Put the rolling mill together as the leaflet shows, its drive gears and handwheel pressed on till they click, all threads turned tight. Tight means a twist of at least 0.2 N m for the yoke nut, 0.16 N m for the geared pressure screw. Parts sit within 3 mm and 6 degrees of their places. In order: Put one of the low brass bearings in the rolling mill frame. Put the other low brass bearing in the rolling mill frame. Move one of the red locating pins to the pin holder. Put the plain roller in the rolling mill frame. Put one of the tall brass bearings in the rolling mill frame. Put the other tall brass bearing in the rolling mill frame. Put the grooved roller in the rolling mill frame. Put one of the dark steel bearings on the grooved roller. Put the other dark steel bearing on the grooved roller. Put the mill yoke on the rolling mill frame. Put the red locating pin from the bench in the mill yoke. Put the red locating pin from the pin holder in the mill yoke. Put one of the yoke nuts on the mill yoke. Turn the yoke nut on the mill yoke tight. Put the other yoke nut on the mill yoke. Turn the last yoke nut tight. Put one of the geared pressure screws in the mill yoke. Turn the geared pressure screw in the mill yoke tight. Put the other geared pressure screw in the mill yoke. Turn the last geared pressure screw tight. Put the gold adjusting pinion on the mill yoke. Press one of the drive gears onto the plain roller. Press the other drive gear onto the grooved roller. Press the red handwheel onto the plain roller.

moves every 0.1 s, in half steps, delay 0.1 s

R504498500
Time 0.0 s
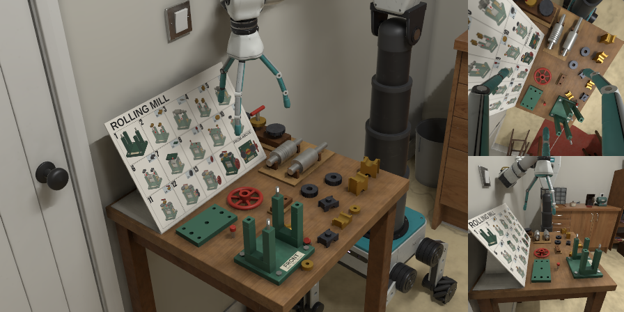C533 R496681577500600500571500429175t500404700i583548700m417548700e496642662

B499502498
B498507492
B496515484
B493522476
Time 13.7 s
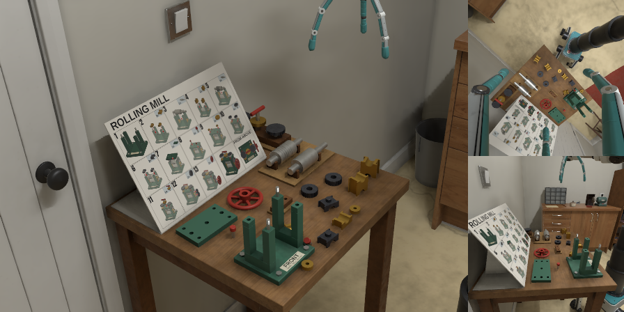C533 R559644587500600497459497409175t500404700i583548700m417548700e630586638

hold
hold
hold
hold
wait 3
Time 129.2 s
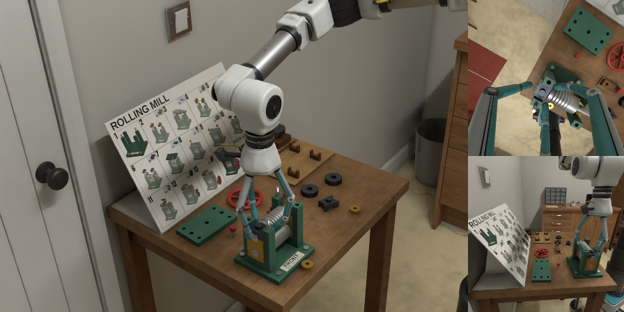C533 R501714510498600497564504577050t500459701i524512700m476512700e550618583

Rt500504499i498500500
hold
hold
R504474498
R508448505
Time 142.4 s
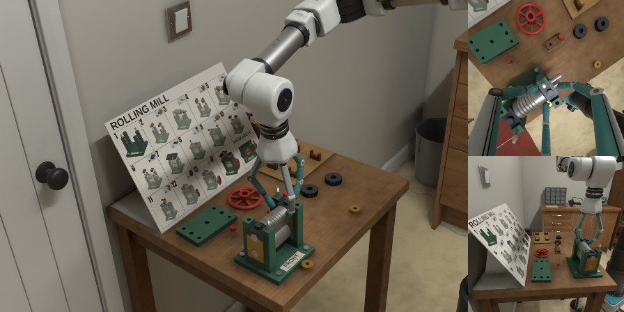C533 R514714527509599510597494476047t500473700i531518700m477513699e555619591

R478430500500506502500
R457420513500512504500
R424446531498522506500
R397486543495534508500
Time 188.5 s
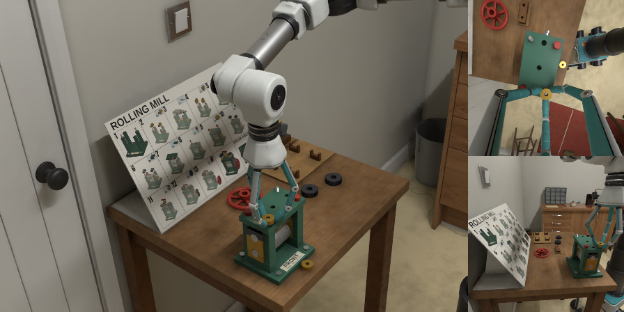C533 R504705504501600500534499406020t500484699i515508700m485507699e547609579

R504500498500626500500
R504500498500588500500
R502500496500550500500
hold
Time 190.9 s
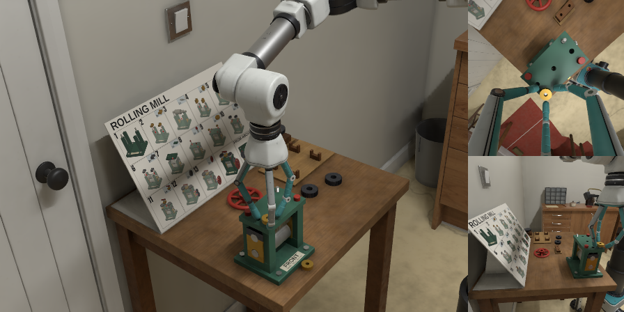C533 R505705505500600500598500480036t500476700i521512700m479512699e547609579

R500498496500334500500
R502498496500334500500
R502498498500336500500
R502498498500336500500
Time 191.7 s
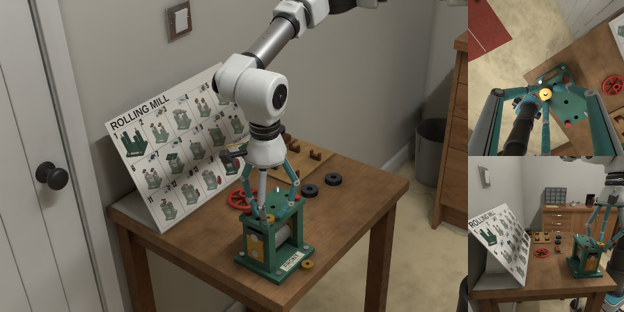C533 R505705504500600500500500600036t500476700i521512700m479512699e547608579

R502498496500334500500
R502500496500336500500
R500500498500336500500
R500498498500336500500
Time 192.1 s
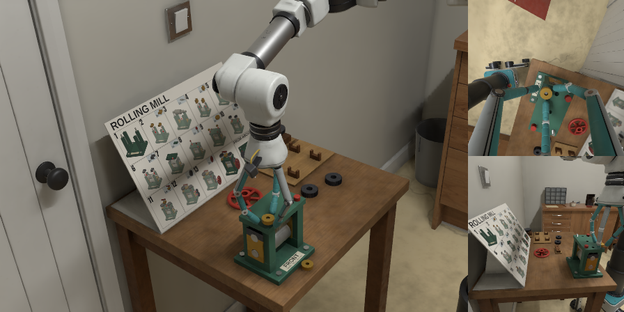C533 R505705504500600500430500571036t500476700i521512700m479512699e547607579

R500498498500336500500
R502498498500336500500
R502498498500340500500
R502498498500372500500
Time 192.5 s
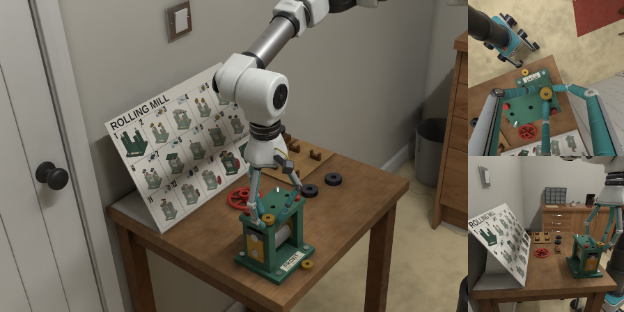C533 R505705504500600500402500480036t500476700i521512700m479512699e547608579

R502498496500410500500
R502498496500450500500
hold
hold
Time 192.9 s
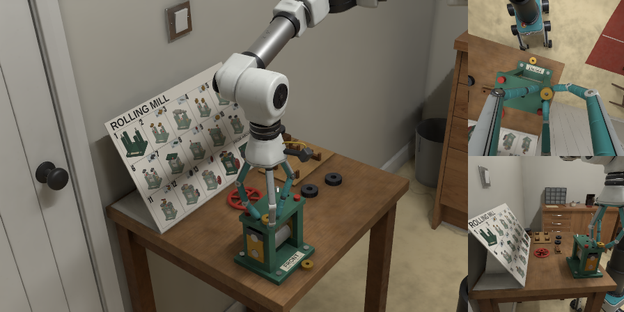C533 R505705504500600500423500437036t500476700i521512700m479512699e547608579

hold
hold
hold
R500500498t500506500i495498500m504498501
R500500498502502500500m509495501
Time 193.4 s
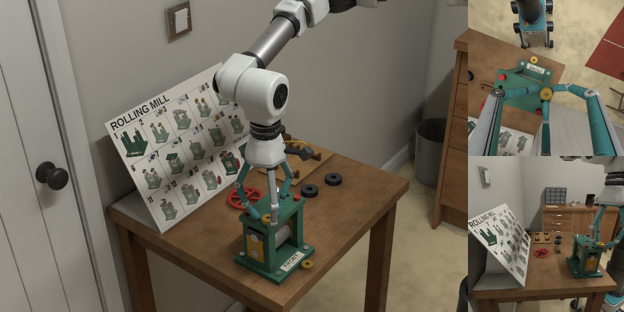C533 R505705504500600500424500435034t500478700i520511700m480512700e547608579

R500500498502504500500t500506500i495497500m504498500
R502500498500508500500t500505500i495497500m505497500
R502498498500516500500t500503499i496498499m505497498
R502498498500528500500t500508497i490494496m512493496
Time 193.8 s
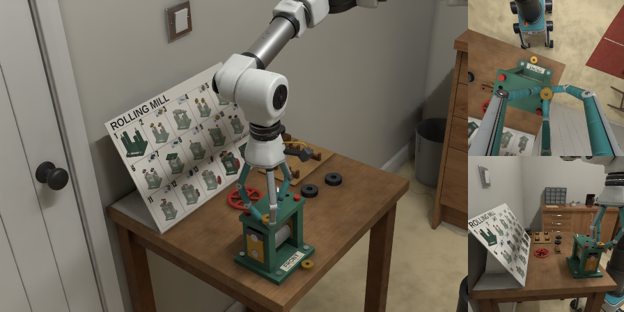C533 R505705504500600500422500438023t500483700i517510700m485509700e547608579

R502498498500552500500t500512495i484491493m517490493
R502498496500578500500t500509497i487493495m513491495e500496500
R502498496500610500500m512490495
R502498496500636500500
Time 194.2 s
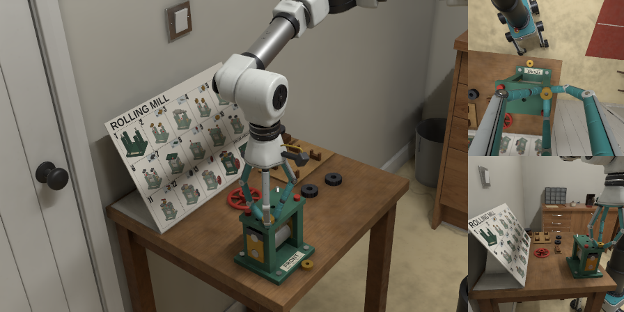C533 R505705504500600500408500462021t500484699i516509699m487509700e547608579

R502498496500652500500
R502498496500658500500
R502498498500662500500
R502498498500662500500t500511496i485493494m515489494
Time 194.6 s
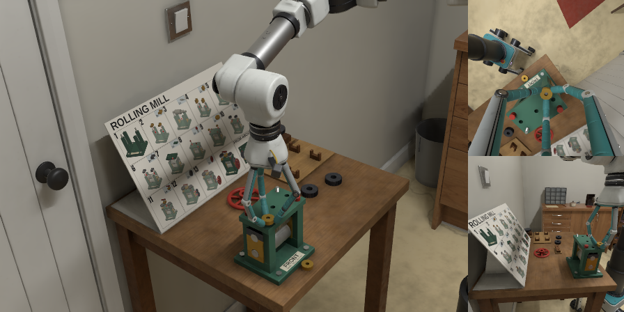C533 R505705504500600500413500549021t500484699i516509699m486509700e547608579

R500498498500664500500t500513496i483492494m516488493
R500498498500662500500m517487493e498498498
R500498498500664500500i483491494
R500498498502664500500
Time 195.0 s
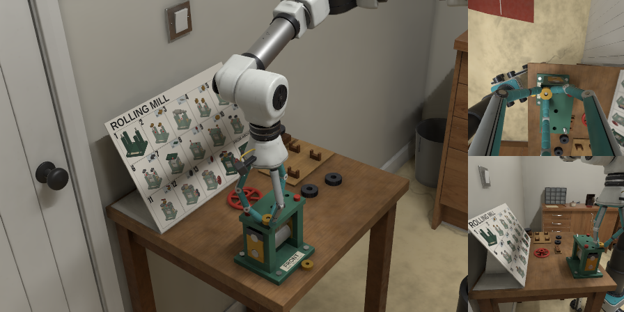C533 R505705504500600500482500598021t500483699i515509699m486508700e547608579

R500498498502664500500
R500498498502662500500
R500498498500662500500
R500498498500662502500
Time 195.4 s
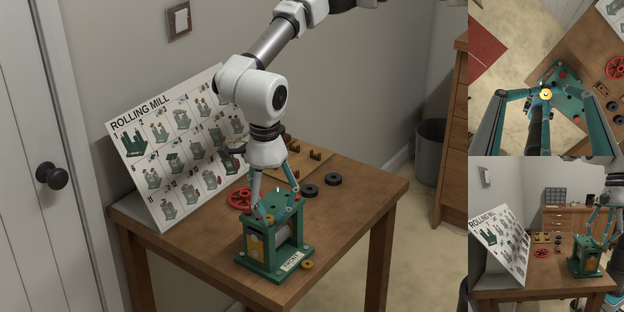C533 R505705504500600500564500577021t500483699i514509699m486508700e547608579

R502498498500664502500
R502498498500664500500
R500498500500664500500e500502500
R500498500500664500500
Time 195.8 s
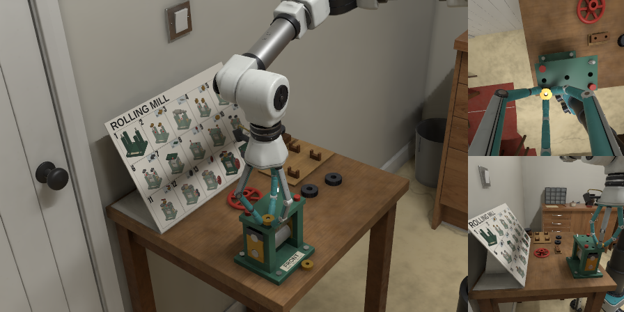C533 R505705504500600499600500500021t500483699i514509699m486508700e547609579

R502498500502662500500
R502498498500662500500i485490494
R502498500500662500500
R502498500500664500500e500500500
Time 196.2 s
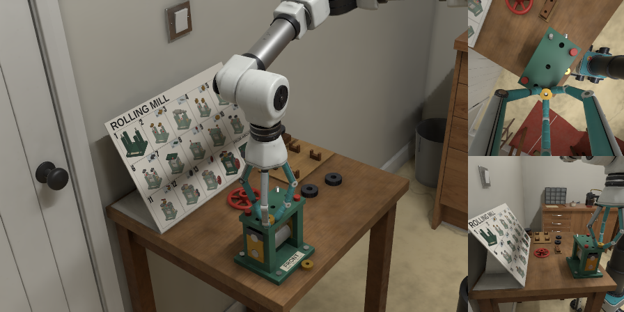C533 R505705504500600500564500423021t500484699i514509699m486508700e547609579

R502498500500664498500
R502498500500658498500
R502498498500626500500
R502498498500588500500
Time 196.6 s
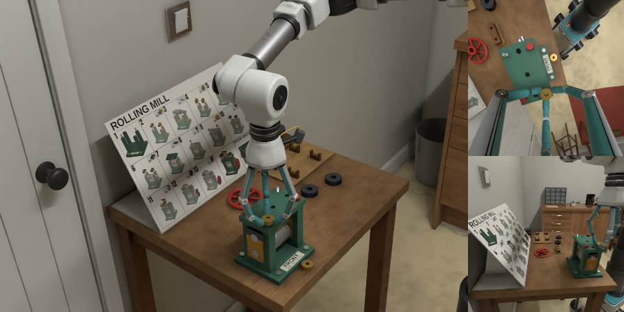C533 R504705504500600500486500401021t500484699i515509699m486508700e547610579

R502498498500550500500
hold
Rt500509497i490493496m512490495
hold
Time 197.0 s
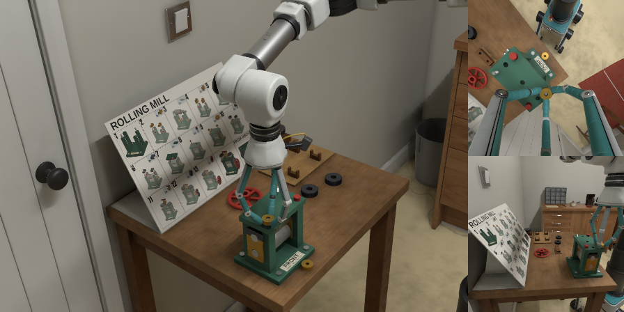C533 R504705504500600500466500406021t500484699i515509699m486508700e547610579

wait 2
R504498498502498500500t500505499i495496498m506495498
R504498498502496500500t500500501i500500501m500500501
R504498498500488500500t500499500i501500500m499500500
R502498498500478500500t500498500i501501500m499500500
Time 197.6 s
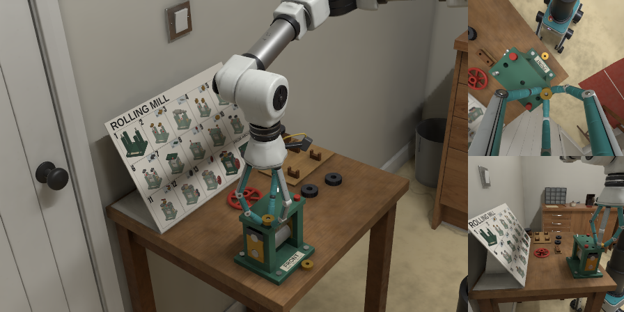C533 R505705504500600500466500406024t500483700i516510700m485509701e547610579

R502498498500454500500t500498499i502501499m499500499
R500498498500428500500t500497499i502501499m498501499
R502498496500394500500t500495500i504502500m494503499
R502498496500366500500m495503500
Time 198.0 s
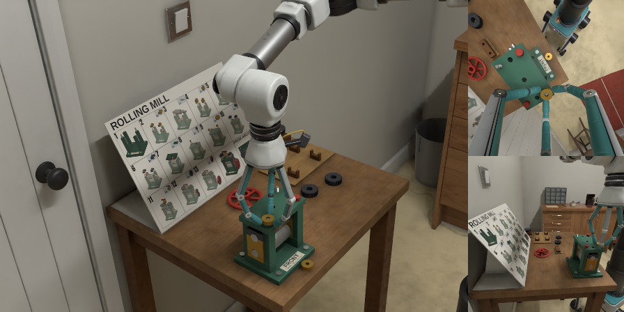C533 R505705504500600500492500400029t500480699i518511699m482510700e547610579

R502498496500348500500m497502500
R500498498502340500500
R500498498502336500500m501500500
R500498498500336500500
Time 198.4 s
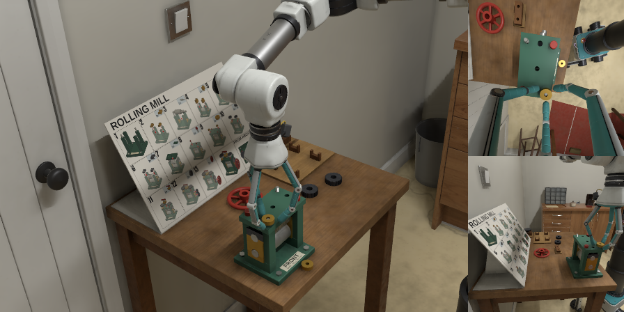C533 R505705504500600500557500418036t500476699i521512699m478512700e547610579

R502498496500336500500e498492498
R502498498500336500500t500499500
R502498496500334502500
R502498496500334500500
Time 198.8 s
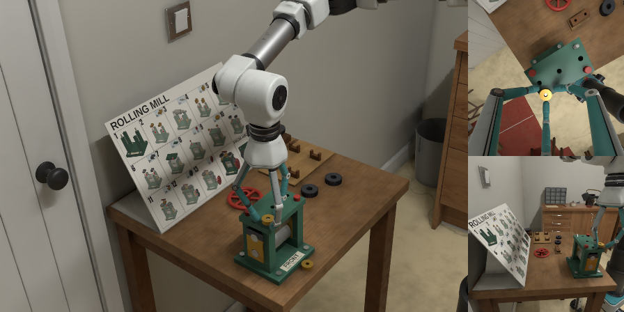C533 R505705504500600500600500503036t500476699i521512699m479512700e547608579

R502498496500334500500
R502498498500336500500
R500498498500336500500
R502498498500336500500
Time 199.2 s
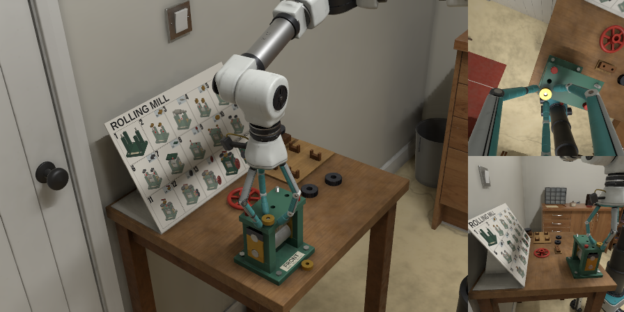C533 R505705504500600500569500573036t500476699i521512699m479512700e547608579

R502498498500336500500
R502498496500336500500
R500498498500334500500
R500498498500334500500
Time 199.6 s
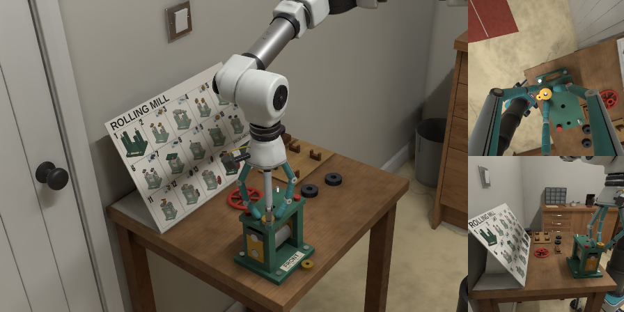C533 R505705504500600500477500597036t500476699i521512699m479512700e547608579

R500498498500334500500
R502498498500336500500e498494498
R502498496500336500500
R502498496500336500500
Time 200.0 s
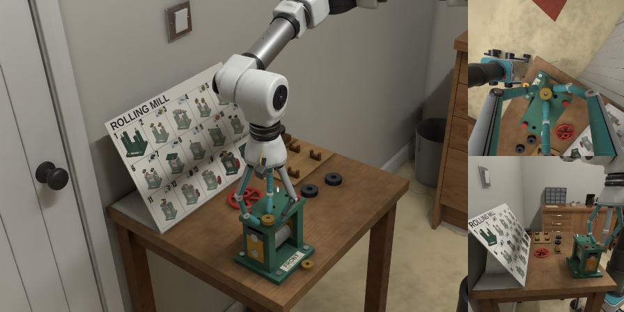C533 R505705504500600500410500543036t500476699i521512699m479512700e547608579

R502498496500334500500
R502498498500340500500
R502498498500372500500
R502500498500412500500
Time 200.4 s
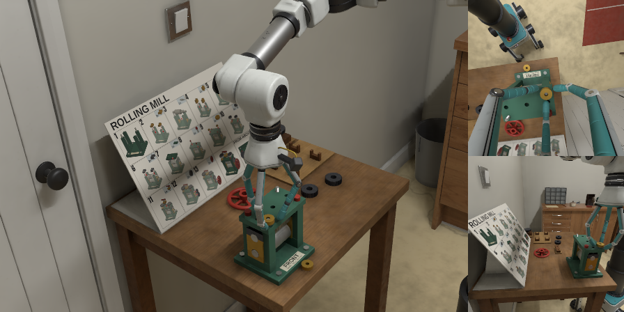C533 R505705504500600500409500459036t500476699i521512699m479512700e547608579

R500498498502450500500
hold
hold
hold
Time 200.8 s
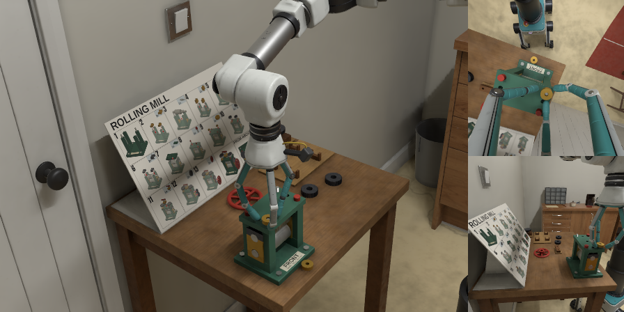C533 R505705504500600500424500435036t500476699i521512699m479512700e547608579

hold
hold
R502498496t500505500i495497500m504497500
R502498496500502500500t500510500i491495500
R504498496500506500500t500504500i496497500m504497500
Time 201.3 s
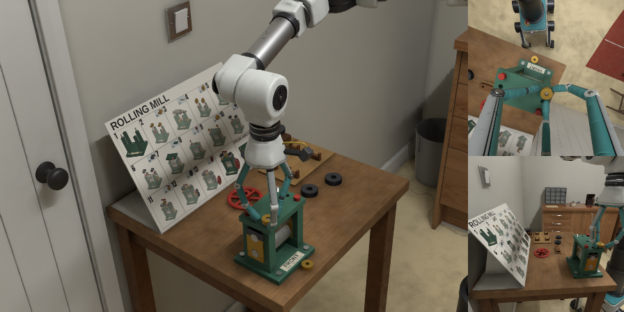C533 R505705504500600500425500434030t500479699i519511700m481511700e547608578

R504498496500508500500t500505500i500499500m505497500
R502500496500516500500t500501499i498499499m501500499
R502500496500526500500t500506499i492495498m506497498
R502498496500552500500t500509497i487493496m511493496
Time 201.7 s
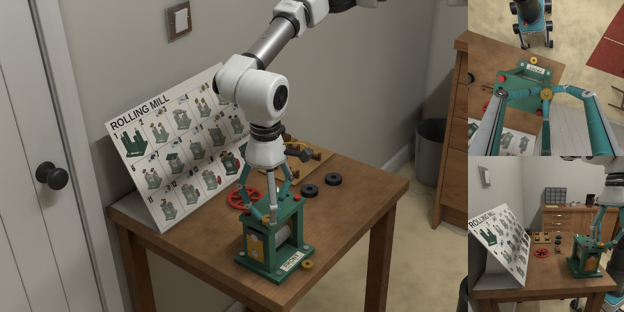C533 R505705504500600500420500440023t500483699i516509700m484510699e547608578

R502498498500578500500t500510497i487493496m512492496
R502498498500612500500i487495496
R502498498500636500500
R500498498500652500500m511491496e500500500
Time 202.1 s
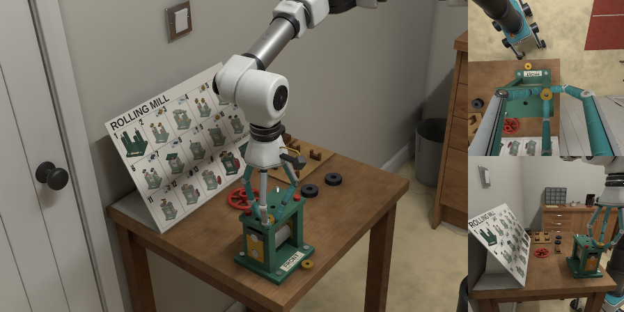C533 R505705504500600500401500487021t500485699i515508699m485510699e547608579

R500498498500658500500
R502498498500662500500
R502498500500664500500t500510497i485495495m512490495
R502498500500664500500t500511496i483494494m514489494
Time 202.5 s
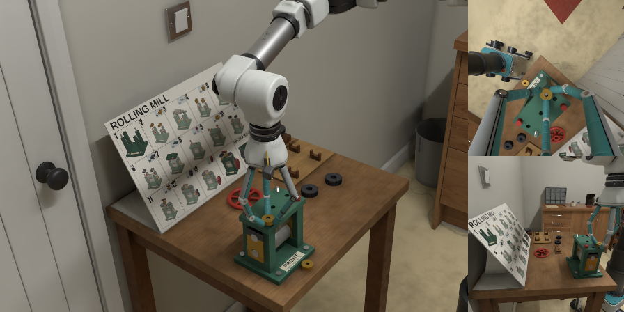C533 R505705504500600500425500566021t500484699i515508699m485509699e547608579

R502498500502664500500t500512496i481493493m516488493
R502498500502664500500
R504498498502664500500i481494493m515488494e500498500
R504498498500664500500
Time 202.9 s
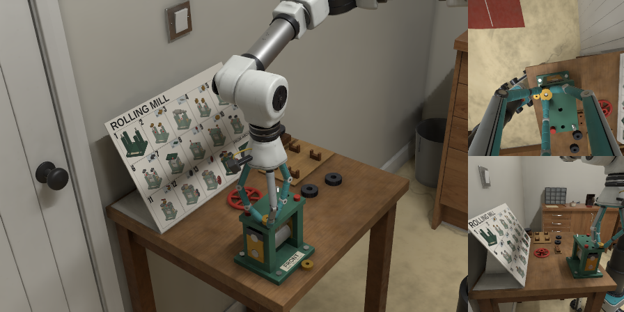C533 R504706504500600500504500600020t500484699i515507699m485508699e547609579

R504498498500662500500
R504498498500662500500
R506498498500664500500
R506498498500664500500
